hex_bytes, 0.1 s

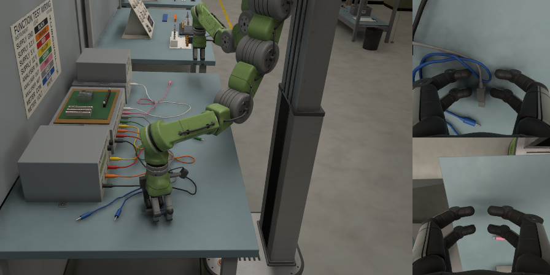R -6 695 1992, 0 100 0, 6 0 -100, 20, tips 19 -18 131, 18 18 131, -18 18 130, -18 -18 131. L -104 785 937, 0 100 0, 38 0 -92, 37, tips 19 29 130, 18 -24 128, -18 -24 128, -18 24 128. Base. Camera 781, 2 49 87, 100 -5 0

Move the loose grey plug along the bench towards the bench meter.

800800800800800800D748008008008008008008008008008008008007FC800804800800800FFF8007AD7D280085D7C98008617C88007A37C8800800800
